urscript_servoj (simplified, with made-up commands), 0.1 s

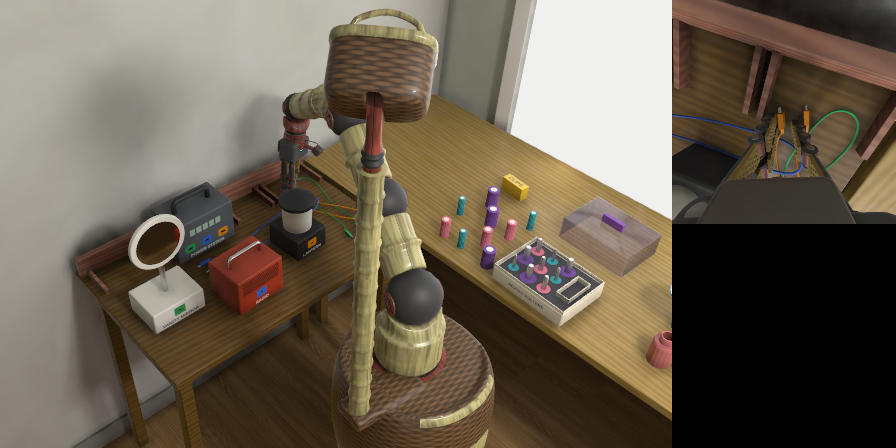R joints 14 55 -6 75 9 64 -45, 741 -130 805, -8 16 -98, 44 -88 -18, 22. Torso joints 95. Base. Camera -783 827 2221, 61 -45 -65, -58 -81 2
servoj([0.2364, 0.9545, -0.1089, 1.3007, 0.1597, 1.1104, -0.7811])
rq_move(212)
set_torso([0.095])
set_base([0.000, 0.000, 0.0000])

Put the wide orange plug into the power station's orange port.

set_base([0.000, 0.000, 0.0001])
